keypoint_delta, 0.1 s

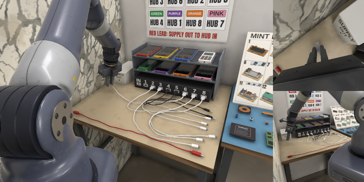R -170 421 849, -20 95 22, 74 0 67, 15. Base. Camera 471, -3 49 87, 100 7 0

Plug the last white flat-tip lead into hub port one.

R512498499519500520501500496 B500500500
